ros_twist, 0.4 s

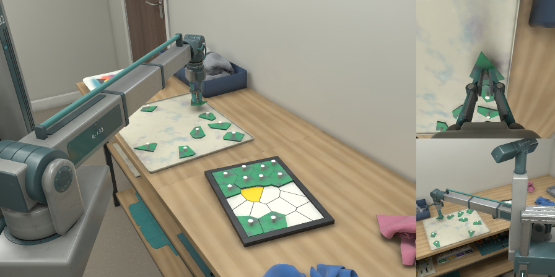R 355 844 56, 0 0 -100, 86 50 0, 12. Base. Camera 452 -683 743, -3 87 -50, 100 2 -3

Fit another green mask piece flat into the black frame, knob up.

twist: {linear: {x: 0.087, y: -0.208, z: 0.014}, angular: {x: 0.00, y: 0.00, z: -0.72}}
gripper: {position: 0.000}
cmd_vel: {linear: {x: 0.000, y: 0.000}, angular: {z: 0.000}}
